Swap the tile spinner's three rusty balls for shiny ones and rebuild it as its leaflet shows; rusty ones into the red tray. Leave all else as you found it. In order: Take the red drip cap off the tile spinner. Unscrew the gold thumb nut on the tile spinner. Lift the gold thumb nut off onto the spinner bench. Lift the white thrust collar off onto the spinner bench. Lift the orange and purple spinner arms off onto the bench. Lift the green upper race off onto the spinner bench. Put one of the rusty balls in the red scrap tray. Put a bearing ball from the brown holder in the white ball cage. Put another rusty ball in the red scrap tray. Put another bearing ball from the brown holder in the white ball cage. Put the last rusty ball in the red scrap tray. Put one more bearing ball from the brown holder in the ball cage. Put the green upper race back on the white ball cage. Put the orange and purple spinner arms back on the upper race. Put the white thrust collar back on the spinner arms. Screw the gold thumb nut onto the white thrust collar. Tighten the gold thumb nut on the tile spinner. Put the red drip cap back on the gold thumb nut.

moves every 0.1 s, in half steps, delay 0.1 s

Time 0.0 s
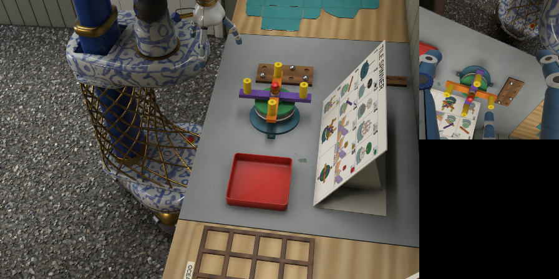C547 R481739565500600500532500595142t500418647i571541647m429541647e433664630

hold
B501496497
B503485491
B505471483
B506460476
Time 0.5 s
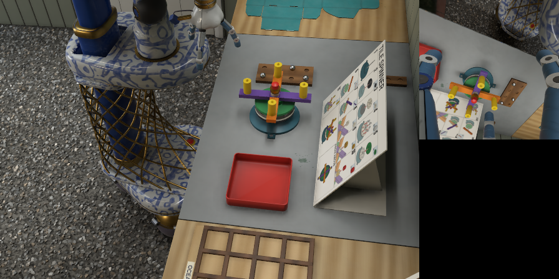C547 R480739560500600499533500594142t500418647i571541647m429541647e433664627

B506454473
B506454473
B506461476
B505471482
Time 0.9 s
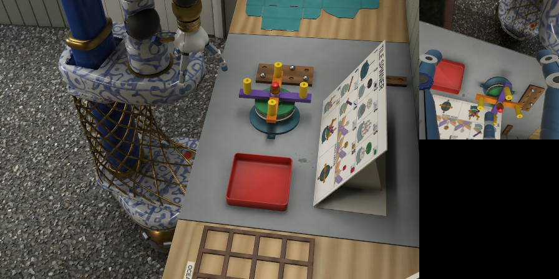C547 R469739535500600500541500591142t500418647i571541647m429541647e428664607

B505482491
hold
hold
hold
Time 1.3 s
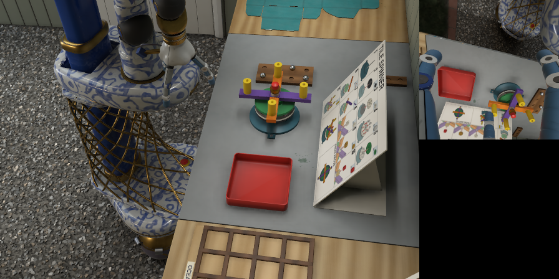C547 R460740525500600501546499589142t500418647i571541647m429541647e424664596

hold
hold
hold
hold
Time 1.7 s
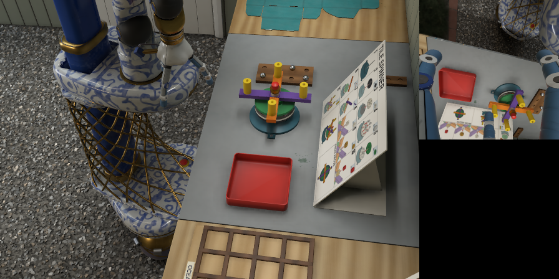C547 R459739526500600500546500589142t500418647i571541647m429541647e423664598

hold
hold
R514502505500510500500t500501500i499500500m501500500 B500500500
R530504511500520500500t500507500i494497500m506497500
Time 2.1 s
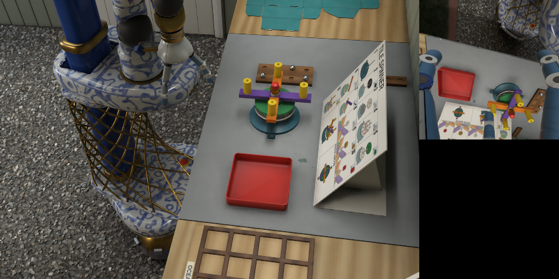C547 R460739528500600500546500589142t500418647i571541647m429541647e423664599

R538504515500528500500t500512500i490494500m510494500
R554506520500534500500t500511500i491494500m509494500
R549506517500536500500t500509499i491495499m509495499
R549508517500536500500t500506500i491495500m509495500
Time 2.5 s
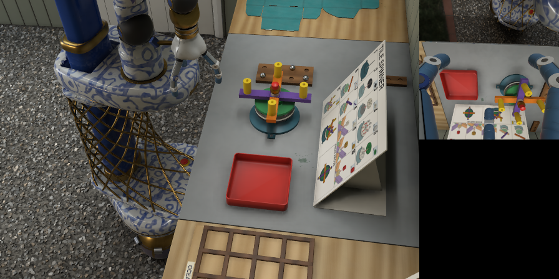C547 R469740532500600499566500575123t500431647i560535647m440535647e424664599

R553508519500536500500t500505500i490495500m510495500
R551506520502536499500t500505500i490494500m510494500
R550506518502536499500t500507500i490494500m510494500
R552508517500536500500t500508500i490494500m510494500
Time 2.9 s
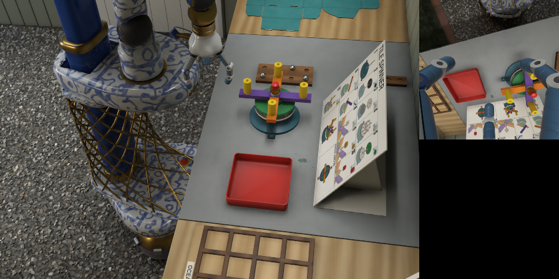C547 R480742536500600500584500555100t500438647i548528647m452528647e427664596

R553506519499536498500t500508500i490494500m510494500
R551506520499536498500t500508500i490494500m510494500
R550506518502536499500t500508500i490494500m510494500
R550508518502538499500t500508500i490494500m510494500
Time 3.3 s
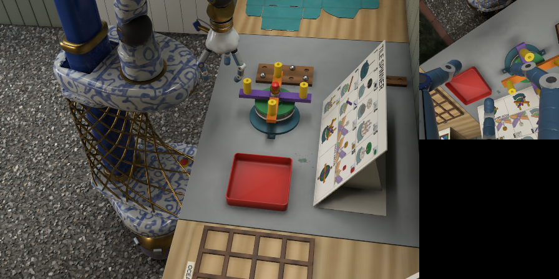C547 R492743540500600499595501530075t500448647i537521647m463521647e430665593

R553508519499538498500t500511500i495497500m505497500
R551506520499536498500t500512500i496498500m504498500
R551504520500536500500t500512500
R550506518502536499500t500509498i486492495m514492495
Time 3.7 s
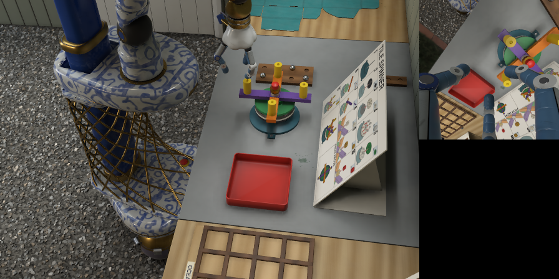C547 R503744545500600499600500502055t500461647i530517647m471517647e436666590

R550508518500536497500t500502500i499500500m501500500
R550508518499536498500t500501500
R547510518500536500500
R546512516500536500500
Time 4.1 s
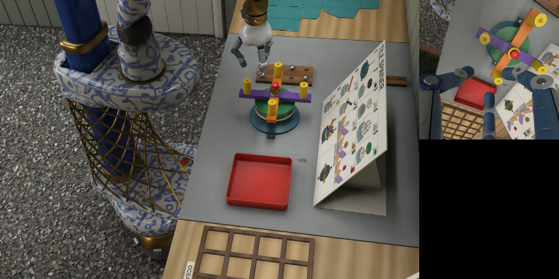C547 R514746550500600500597500474048t500466646i526516646m474516646e442668587

R542516514499536498500
R538520515500536497500i501500500m499500500
R534522513502536499500
R530526511500538500500
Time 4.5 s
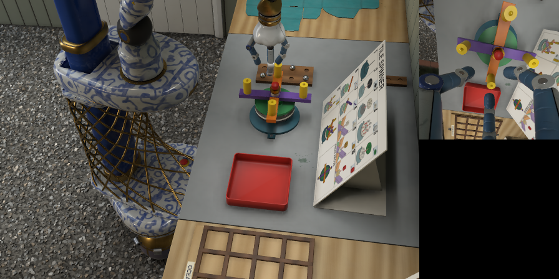C547 R523750553500600500586500448050t500467646i528517647m472517647e449671585

R525532507499536498500
R519536506499534498500
R511534505500530500500
R506530501500524500500
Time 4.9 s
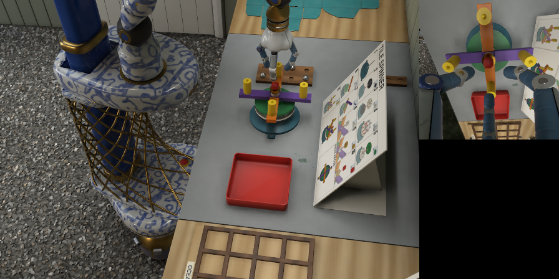C547 R528757555499600500569500427050t500467646i528517647m472516647e454673585

R502518499500514497500
hold
hold
hold
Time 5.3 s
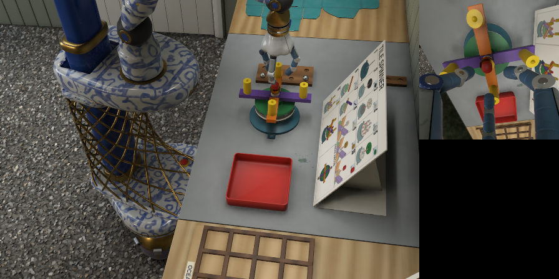C547 R528760555500600500562500421050t500467646i528517647m472516647e456674584

hold
hold
hold
R502500499
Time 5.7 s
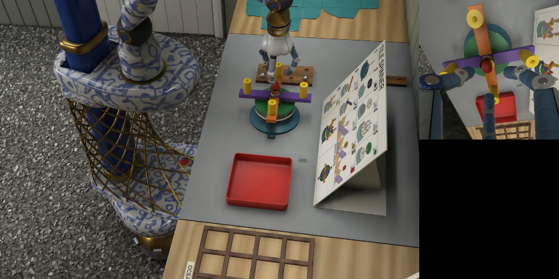C547 R528760555500600500562500422050t500467646i528517647m472516647e455674584

hold
hold
hold
hold
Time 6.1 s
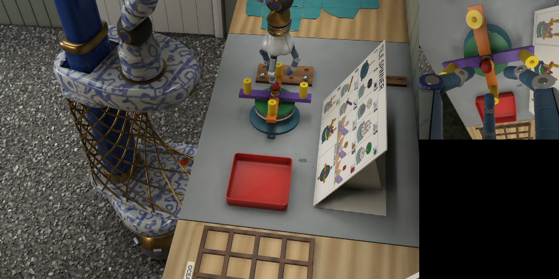C547 R529760555500600500562500422050t500467646i528517647m472516647e456674584

R498508501500506500500t500504500i496498500m504498500
R497518502500514500500t500510497i487492495m513492495
R495526504500522500500t500501500i498499500m502499500
R494532502500526500500t500504499i494497498m506497498
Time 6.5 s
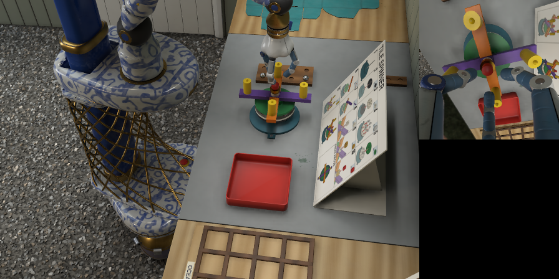C547 R528763556500600500556500417035t500473645i521512645m479512645e456674585

R496532501500526500500t500498502i504502502m496502502
R500528500500522500500
R500524500500514500500
R499522498500506500500
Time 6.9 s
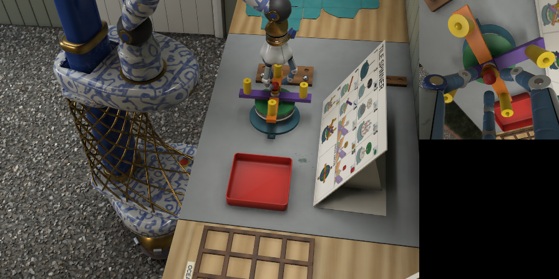C547 R528769556500600500541500409039t500472647i524514646m476514646e457675585

R499514498
hold
R500500500500500500500
hold
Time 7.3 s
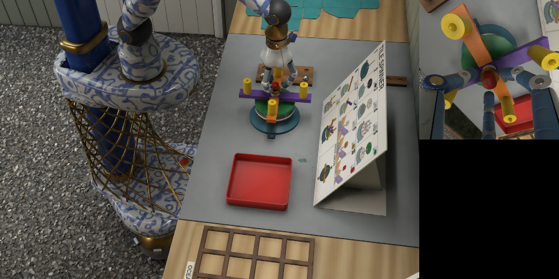C547 R527772556500600500539500408041t500471647i524514646m476514646e458676584

Rt500503500i498499500m502499500
Rt500506500i496498500m504498500
hold
Rt500506500i496498500m504498500
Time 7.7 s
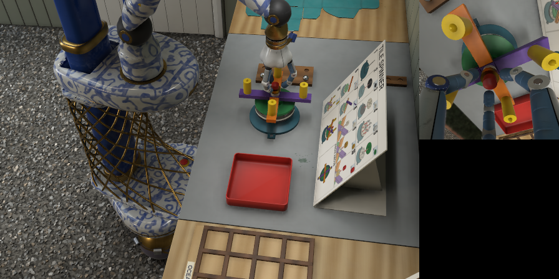C547 R527772557500600500539500408035t500475647i522513646m478513646e458675585

Rt500505500i496498500m504498500
Rt500505500i496498500m504498500
Rt500506500i496498500m504498500
Rt500505500i496498500m504498500
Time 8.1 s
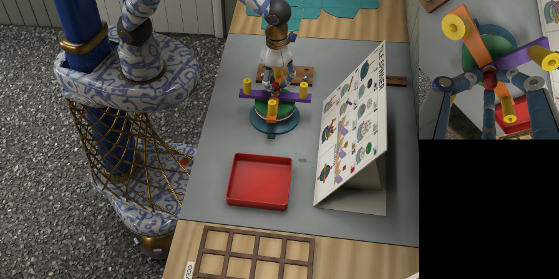C547 R527772557500600500539500408024t500482647i518510647m482510647e458675585

Rt500506500i496497500m504497500
Rt500500499i496497500m500499500
R500500497t500507497i493496497m507496497
Rt500517491i481489488m520489488
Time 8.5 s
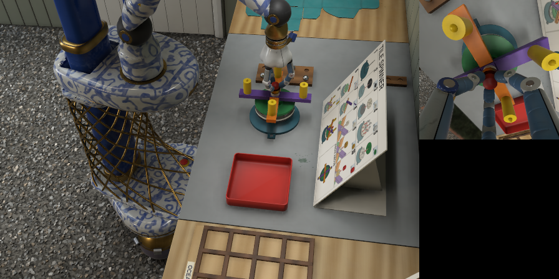C547 R528772557500600500539500408019t500484647i515509647m484509647e458675585

Rt500526484i471483477m531483477
Rt500528482i469482474m532482474
Rt500527483i469483475m531483476
hold
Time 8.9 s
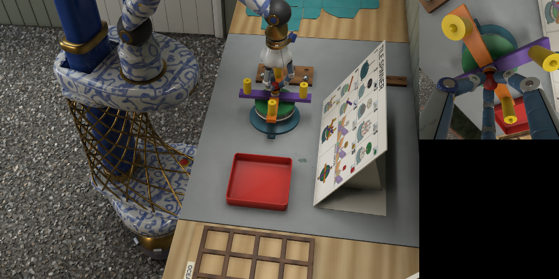C547 R527772557500600500539500408015t500487646i514508646m485507646e459676585

hold
Rt500526484
hold
R500494497
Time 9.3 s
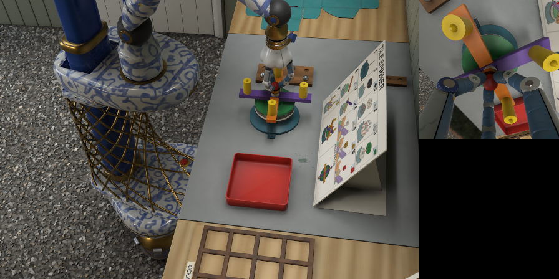C547 R527772557500600500539500408015t500487646i514508646m485508646e459676584

R500488497t500526483i468483474m532483475
R500480497
R500474497
R500476497
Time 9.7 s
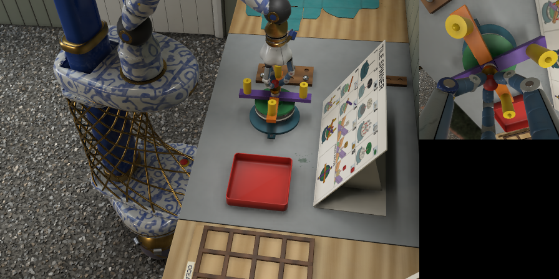C547 R527769557500600500539500408014t500487646i513509646m485507646e458675585

R502484499i469480474m534485475
R500494500
hold
hold
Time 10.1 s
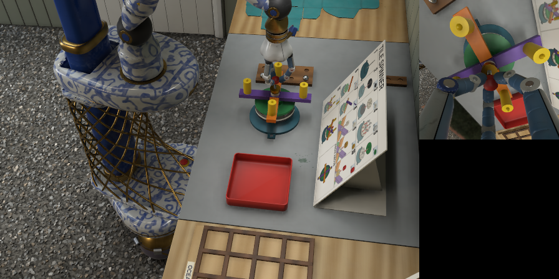C547 R528766557500600500539500408014t500487645i514509646m485507646e457674585

R495478494500510500500t500523486i471482477m532486478
R487456485500520500500t500520488i474484480m528489481
R463460465500528500500t500518490i476486483m526490484
R440476444500532500500t500516492i477487485m523490486
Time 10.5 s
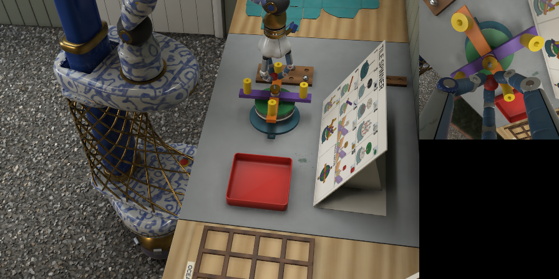C547 R525760554500600500530500405015t500487645i515508646m486509646e455673586

R427490429500534500500t500515493i478488486m521490488
R423496427500534500500t500514493i478490487m519489489
R421500428501534502500t500513493i478493487m517488489
R420502427501534502500i478494488m516487490
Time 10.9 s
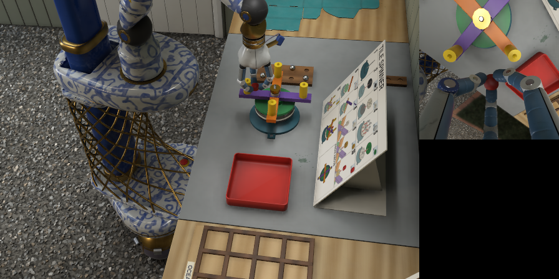C547 R509758539501600500504500400015t500487646i517506646m488511646e447670586

R422502426498534501500i478494488m515488490
R423506427498534501500t500512494i479494489
R429516433501536502500
R437530440501536502500m517489490
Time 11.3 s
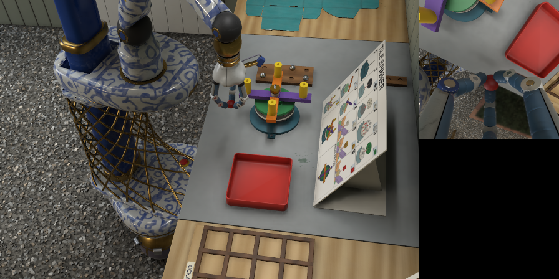C547 R492759524500600500478500402016t500487646i515508646m486510646e442669583

R451548452498536501500
R461564464498538501500
R474580474498536501500i482490489m519492490
R484594484498536501500
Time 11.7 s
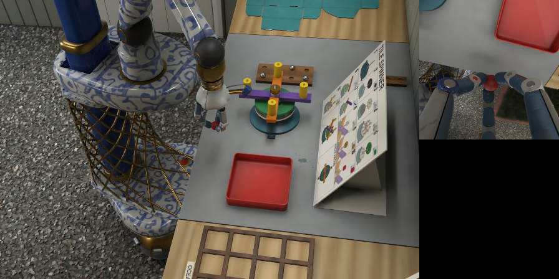C547 R482771514500600501452501412016t500487646i514510646m484508646e444672577

R494602495497536500500
R499604498497532500500t500511494m519493490
R500592500500526500500
R501574502500522500500
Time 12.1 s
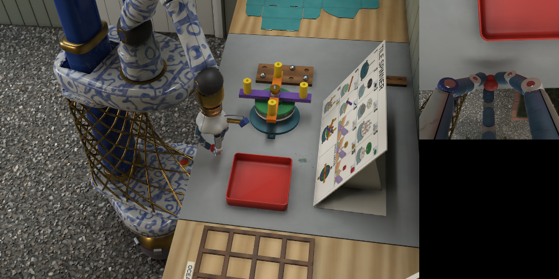C547 R480793512499600500431500428016t500487646i514510646m484508646e451678569

R501550502497512500500
R500532500499504498500m520494490
R502516499
hold
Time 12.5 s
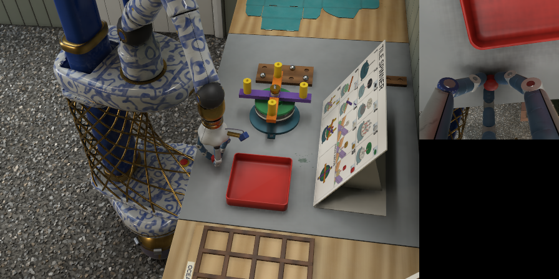C547 R480803512500600501425500433016t500487646i514510646m485509646e456682565

hold
hold
hold
hold
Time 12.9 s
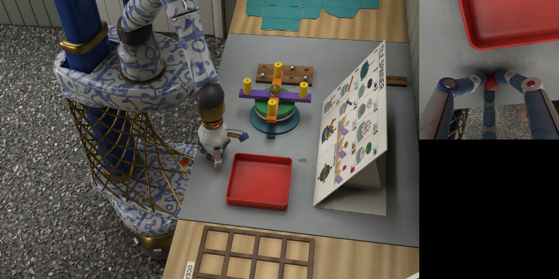C547 R480803512500600500426500433016t500487646i514510646m485509646e456683564

R502500499
hold
R502500499
hold
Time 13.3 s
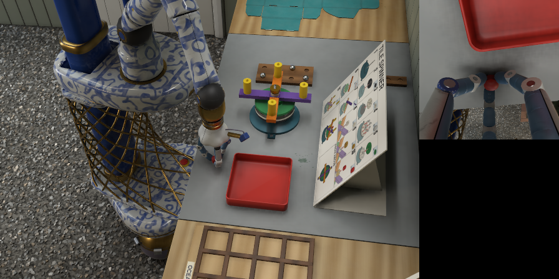C547 R481803512500600500426500433016t500487646i514510646m485509646e456683564

Rt500511495i482489489m520494490
hold
Rt500505497i490495495m510497495
Rt500500499i499501500m499499500
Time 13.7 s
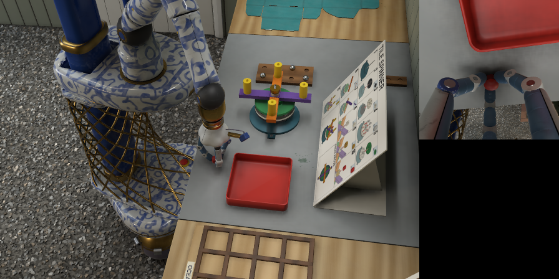C547 R481803512500600500426500433016t500487646i515508646m486510646e456683564

R500500500500502500500t500499500i499502500m498499500
Rt500499500i500502500m498500500
Rt500498500i501501500m499501500
R499500498500502500500t500497500i502501500m498501500
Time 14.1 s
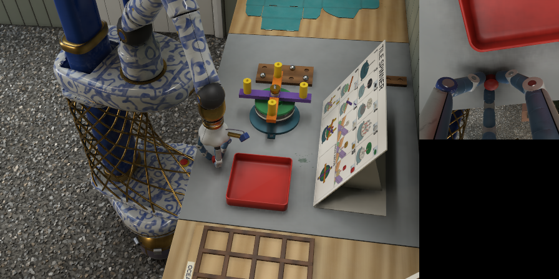C547 R481803513500600500425500434020t500485646i516511647m483510646e456683565

R500488497t500490500i508504500m493504500
R500464497t500489500i508504500m492504500e482484513
R499438498500506500500t500491500i505502500m495503500e476474525
R500418500500518500500m498501500e474468536
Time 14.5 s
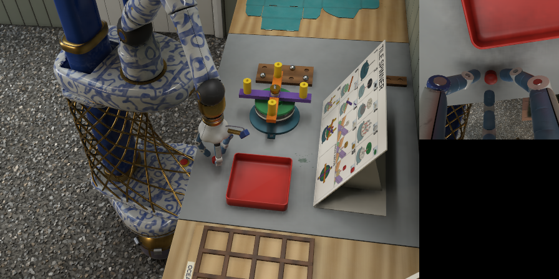C547 R481798512500600500424500435037t500475646i523514647m477514646e454681566

R502406499500528500500
R499402498501532502500
R502402499501532502500
R502404499501530502500
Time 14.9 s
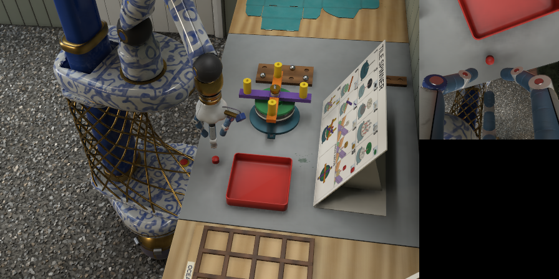C547 R481777512500600500412500452040t500472646i524514647m476514647e448674574

R499412498501528502500
R500430500500524500500
R502456499502514499500
R500480497503506500500
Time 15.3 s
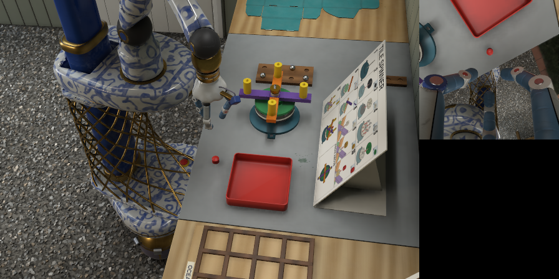C547 R481759513501600499405500470040t500472646i524514647m476514647e444671580

R500498497501502502500
hold
hold
Rt500497501i503501501m497501501
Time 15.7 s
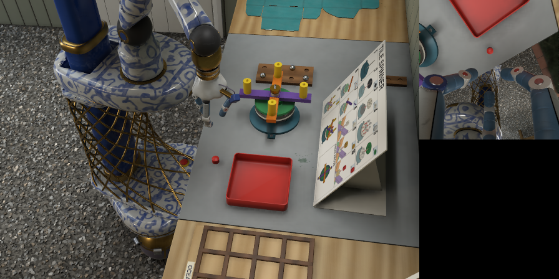C547 R481758512500600500404500471040t500472646i524514647m476514647e444670581

Rt500484505i514507504m486508504
Rt500469505i530517504m470517504
Rt500456501i540523500m461523500
Rt500462496i534520496m466519496
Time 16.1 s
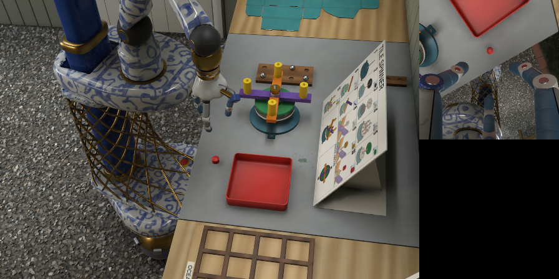C547 R481758512500600500404500471086t500449652i544525652m456525651e444670581

hold
Rt500490497
hold
Rt500499499
